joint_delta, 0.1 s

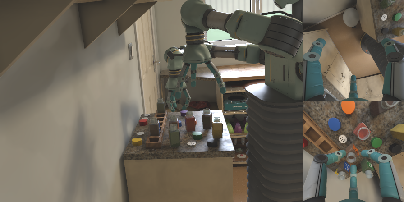R joints 95 35 -90 99 -123 112 104, 513 -162 137, 1 0 -100, -24 97 0, 44, tips 0 -30 147, 26 15 146, -26 15 146. L joints 121 40 -96 93 -111 128 -81, 483 224 317, 0 0 -100, 0 -100 0, 142, tips 0 82 147, 71 -41 147, -71 -41 147. Torso joints 370. Base. Camera 661 1161 568, -2 -96 -28, -99 5 -10

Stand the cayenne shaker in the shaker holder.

R489560504629498498524499t500500500i499500500m500500500 L500499499499500500499500 B500500500
